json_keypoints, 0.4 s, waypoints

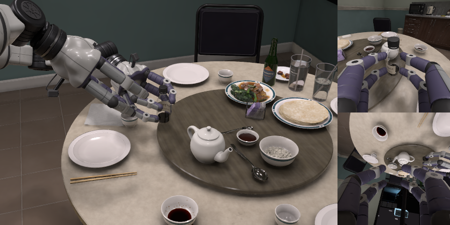R 782 -191 1117, 71 9 -69, -29 94 -18, 50, tips 30 -37 235, 29 38 234, -29 37 234, -29 -38 235. L 896 72 909, 60 -73 -34, -77 -64 0, 38, tips 30 30 233, 29 -33 234, -29 -33 234, -29 32 233. Camera 776 -1160 1683, 10 84 -54, 99 -12 0
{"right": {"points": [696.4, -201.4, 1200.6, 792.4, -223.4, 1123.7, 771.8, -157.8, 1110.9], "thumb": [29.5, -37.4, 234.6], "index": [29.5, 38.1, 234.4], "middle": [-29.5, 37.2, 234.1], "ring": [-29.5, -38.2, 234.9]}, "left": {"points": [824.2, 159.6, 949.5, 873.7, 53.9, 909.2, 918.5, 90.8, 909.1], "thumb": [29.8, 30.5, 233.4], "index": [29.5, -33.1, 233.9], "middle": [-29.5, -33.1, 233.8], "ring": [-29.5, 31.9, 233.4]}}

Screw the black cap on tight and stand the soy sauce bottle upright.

{"right": {"points": [673.6, -253.4, 1197.2, 783.6, -268.3, 1139.8, 761.8, -203.7, 1123.9], "thumb": [29.6, -37.5, 234.7], "index": [29.5, 37.8, 234.3], "middle": [-29.5, 36.6, 234.0], "ring": [-29.5, -38.1, 235.0]}, "left": {"points": [886.8, 229.2, 949.5, 944.6, 130.7, 906.6, 977.2, 159.3, 906.7], "thumb": [29.5, 13.8, 227.2], "index": [29.5, -3.3, 222.9], "middle": [-29.5, -3.3, 222.9], "ring": [-29.5, 4.9, 224.4]}}
